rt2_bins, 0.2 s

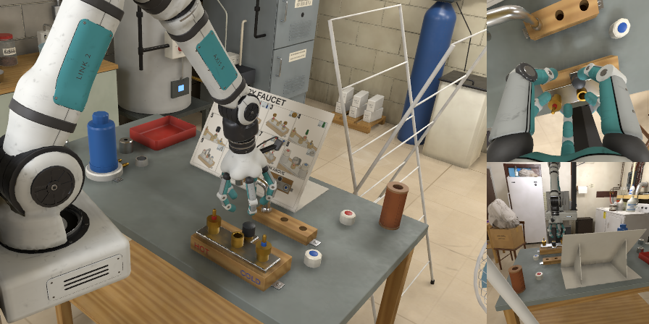R 538 47 994, 18 2 -98, -84 -51 -16, 63, tips 0 -40 147, 37 -12 147, 23 32 147, -23 32 147, -38 -13 147. Base. Camera -124 -728 1609, 57 69 -45, 79 -61 6

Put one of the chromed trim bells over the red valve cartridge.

0 132 146 137 127 107 145 152 128 128 128 128 128 128 128 128 128 128 128 128 128 128 128 128 128 128
